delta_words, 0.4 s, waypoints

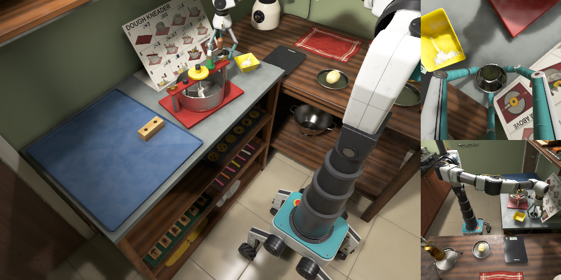R 19 802 1183, -2 100 -1, -89 -1 46, 64, tips 0 -38 199, 33 20 199, -34 20 199. Base. Camera 1677, -4 78 63, 100 5 0

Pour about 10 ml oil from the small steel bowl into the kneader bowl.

R down 3 tipaway 0 close 15t500510498i486492497m516491497 B500500500
